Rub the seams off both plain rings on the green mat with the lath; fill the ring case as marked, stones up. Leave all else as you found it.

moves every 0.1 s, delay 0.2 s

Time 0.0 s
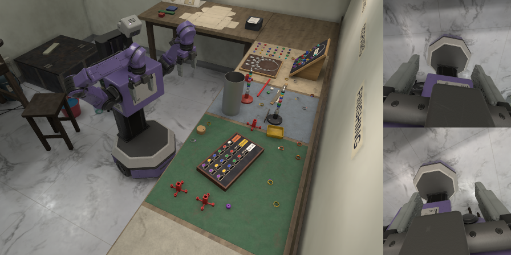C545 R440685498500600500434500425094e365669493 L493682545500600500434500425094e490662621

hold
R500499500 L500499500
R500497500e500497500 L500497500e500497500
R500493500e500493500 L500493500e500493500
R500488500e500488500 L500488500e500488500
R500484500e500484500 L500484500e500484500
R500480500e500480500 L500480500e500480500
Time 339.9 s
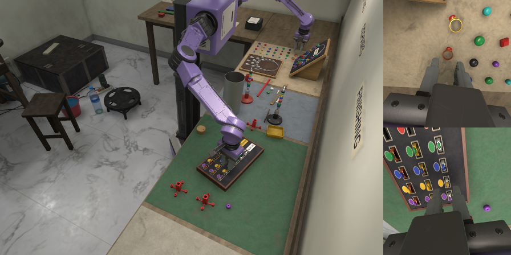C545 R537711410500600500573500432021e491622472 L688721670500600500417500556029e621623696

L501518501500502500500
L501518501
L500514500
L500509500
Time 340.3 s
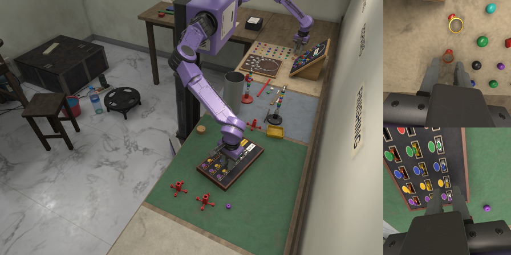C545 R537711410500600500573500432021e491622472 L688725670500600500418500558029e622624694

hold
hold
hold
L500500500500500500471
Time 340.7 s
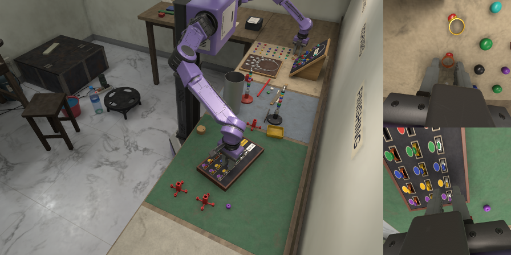C545 R537711410500600500573500432021e491622472 L688728670500600500419500558029e623626692

hold
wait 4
R502499503501500500500 L500497500
R504498509502502500500 L500493500
R512494523503505499500 L500482500
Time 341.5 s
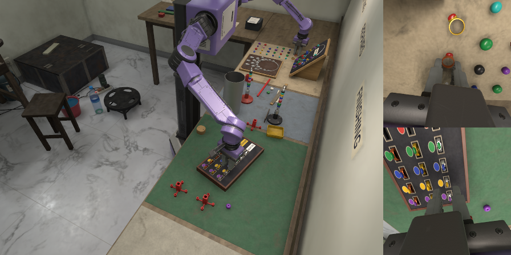C545 R537711410500600500573500432021e491622472 L688728670500600500419500558019e623626692

R519491538505509498500 L499472499
R529486555508514497500 L496464496499499500500
R535482568510517497500 L492462488498499501500
R540480576512519497500 L483466474495499503500
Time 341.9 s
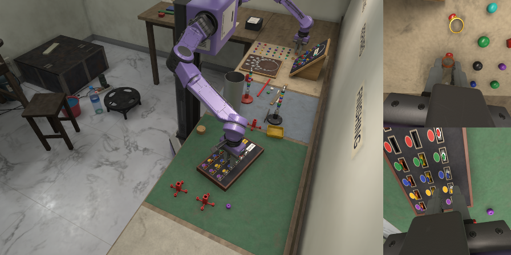C545 R540709416501600503570502428021e487624473 L688724670500600500418500558019e622624694

R542479580513519497500 L474473460493498504500e489493513
R542479581514520498500 L465478446490498505500e490497512
R542479582514520498500 L460480438488497506500
R541479583515520499500 L457480433487497507500
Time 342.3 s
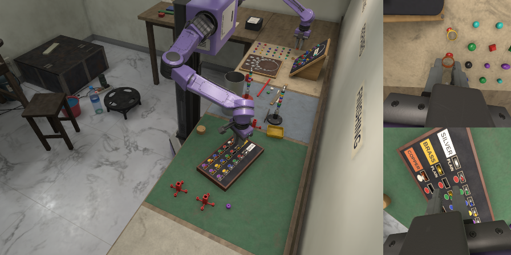C545 R553703439507599514554508416021e480632476 L684712663498600496418501557019e618619699

R542479583515519500500 L455480431487497507500
R542479583516519501500 L455480430487497507500
R542479583516519501500 L454480430487497508500
R542478583516519501500 L455480430487497508500
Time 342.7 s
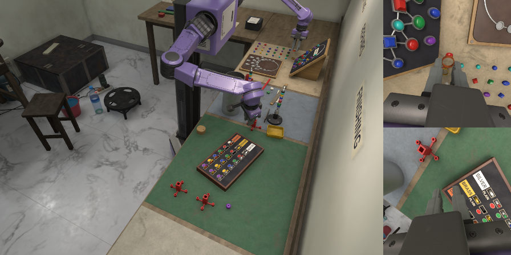C545 R567696466513596526534521408021e480630475 L670706642492598482416503554019e616618701

R541478582516519502500 L454480431487497508500e507496491
R541478582517518503500 L454479430487497508500e509496488
R542479582517518503500 L454479430487497508500e511496485
R542479582517517504500 L455479430487497508500
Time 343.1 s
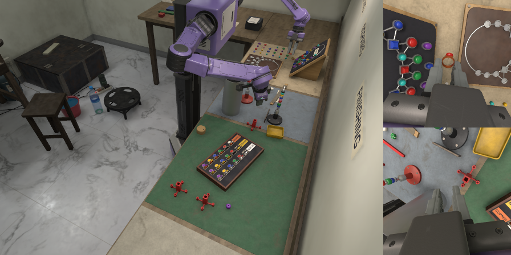C545 R581689493519590538514536408021e489620472 L655699619485594468414503550019e617615699

R543479582518517504500e555469503 L455479430487497508500
R542478582518517505500e557474507 L455479431487498508500
R542478582518517505500e558479511 L455479431486498508500
R539479578517515505500 L455479431487497508500
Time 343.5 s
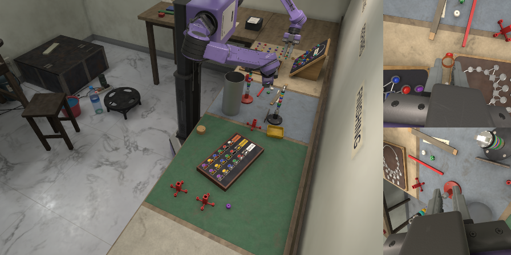C545 R595682519523583550494553415021e506607472 L640692596479587455412502547019e621613693

R536482571516513505500 L457479434487497508500
R528489556513510504500 L462482442489498507500
R521496542509507503500 L469486453491498506500
R515504529 L479490468493499504500
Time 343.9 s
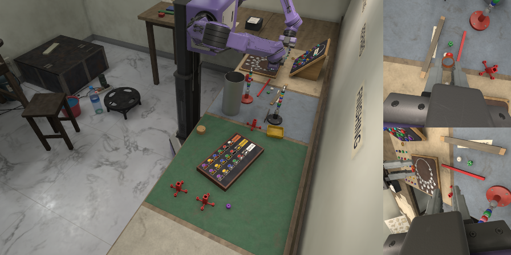C545 R608675544528575560476566429021e524600476 L625685574473578443410501544019e627611682

R511510521 L487494481
R507512515
R505510511
R503506506
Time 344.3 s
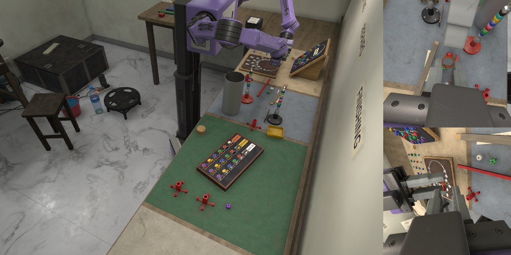C545 R614675556530571564470570436021e535599480 L617681562470571437410500543019e629611674

L500500499
hold
R500500500500501500480
hold
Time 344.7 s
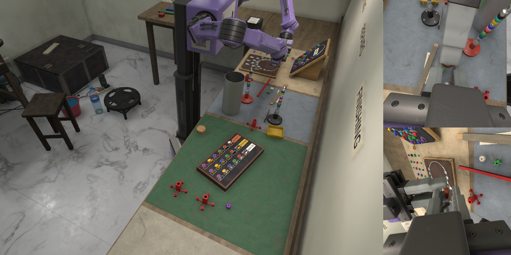C545 R616678559530571564470571436021e538600481 L617681561470571436410500543019e629611674

hold
R500500500500500500500
hold
hold
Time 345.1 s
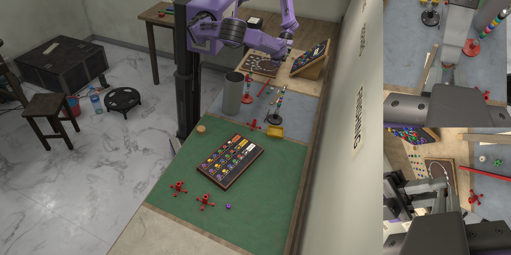C545 R616678559530571564470571436006e538599481 L617681561470571436410500543019e630611674

L500500500500500500518
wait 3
R499497498 L501500503
R497493495 L503500508
R494492489500499499500 L507500515501499500500
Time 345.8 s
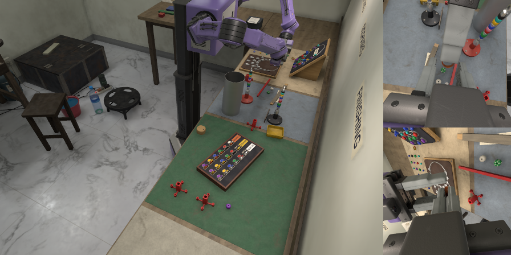C545 R616678559530571564470571436006e538600481 L617681561470571436410500543037e630611674

R491493484498498499500 L510502520502499500500e495506517
R484499474495495498500e476503489 L515505527505498500500
R476506462490492496500e467504487 L521511535509496500500
R467514449486488495500 L528515545513494499500
